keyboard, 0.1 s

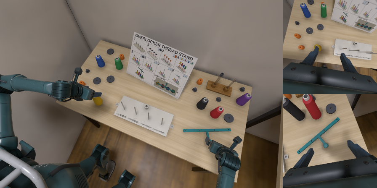R 360 866 118, 23 87 44, 88 0 -47, 110. L -280 689 357, 22 88 42, 89 0 -46, 71. Base. Camera 963, -5 90 44, 100 5 0

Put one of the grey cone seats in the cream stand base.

B 26 -10 0.1
